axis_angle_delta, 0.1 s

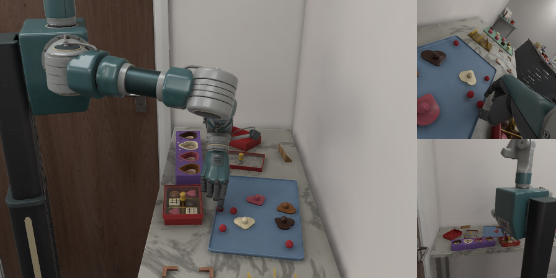R 426 -200 38, -1 -1 -100, -34 -94 1, 17, tips 15 25 124, 15 69 126, 6 44 74, -10 40 66, -21 39 60. Base. Camera 97 -1210 716, 25 87 -42, 96 -27 1

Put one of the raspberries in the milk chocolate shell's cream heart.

position: 0.0 -0.1 -1.3; rotation: -0.13 -0.62 0.77 0.6; gripper: 1.3; thumb: 0.0 0.4 0.0; index: 0.0 -0.4 0.0; middle: 0.0 0.0 0.0; ring: 0.0 0.1 -0.1; little: 0.0 -0.1 0.0
base: 0.0 0.0 0.0
